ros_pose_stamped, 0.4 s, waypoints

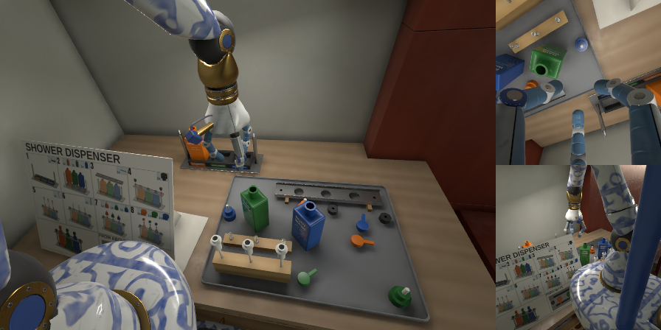R 445 -100 199, 2 0 -100, 83 56 2, 48, tips 0 -32 146, 28 16 146, -28 16 147. Base. Camera 65 -242 538, 71 21 -68, 20 -98 -9
pose: {position: {x: 0.4450, y: -0.1005, z: 0.1988}, orientation: {x: 0.468, y: 0.884, z: 0.005, w: 0.007}}
gripper: {position: 0.0477}
thumb: {thumb_x: 0.0000, thumb_y: -0.0318, thumb_z: 0.1464}
index: {index_x: 0.0277, index_y: 0.0159, index_z: 0.1463}
middle: {middle_x: -0.0277, middle_y: 0.0157, middle_z: 0.1466}
base: {forward: 0.0000, left: 0.0000, turn_left: 0.000}

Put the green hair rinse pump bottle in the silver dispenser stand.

pose: {position: {x: 0.4010, y: -0.1465, z: 0.1687}, orientation: {x: 0.481, y: 0.877, z: 0.003, w: 0.007}}
gripper: {position: 0.0476}
thumb: {thumb_x: 0.0000, thumb_y: -0.0323, thumb_z: 0.1463}
index: {index_x: 0.0276, index_y: 0.0154, index_z: 0.1462}
middle: {middle_x: -0.0269, middle_y: 0.0153, middle_z: 0.1467}
